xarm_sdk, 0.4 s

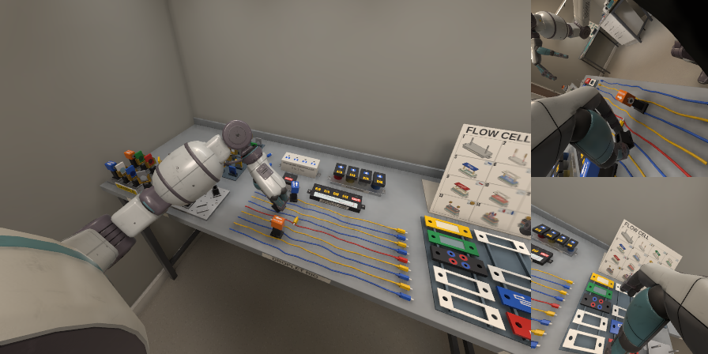R 630 -230 222, 0 0 -100, 100 0 0, 119, tips 21 -14 152, 30 130 154, 6 130 155. L 600 295 57, 32 -11 -94, 24 97 -2, 7, tips 22 -38 153, 24 -78 155, 9 -54 82. Base. Head 36 40. Camera 199 50 560, 62 45 -64, 59 -81 0
right.set_servo_cartesian([629.6, -229.9, 221.8, -180.0, 0.0, 90.0])
right.set_gripper_position(850)
right.move_thumb(21.3, -13.5, 151.9)
right.move_index(30.0, 129.6, 153.6)
right.move_middle(5.7, 130.2, 154.5)
left.set_servo_cartesian([600.5, 294.7, 56.9, -178.5, 19.8, 166.4])
left.set_gripper_position(51)
left.move_thumb(21.6, -38.1, 153.2)
left.move_index(24.0, -77.6, 154.7)
left.move_middle(9.1, -53.7, 81.6)
base.move(0.0, 0.0, 0.0)
head.move(36.0, 40.1)

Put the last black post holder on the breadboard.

right.set_servo_cartesian([628.8, -230.0, 222.2, -180.0, 0.1, 90.0])
left.set_servo_cartesian([561.4, 356.4, 113.3, -178.5, 17.5, 187.3])
left.set_gripper_position(0)
left.move_thumb(22.6, -47.1, 151.1)
left.move_index(25.3, -68.7, 152.8)
left.move_middle(9.1, -54.7, 79.6)
base.move(0.0, -0.1, 0.0)
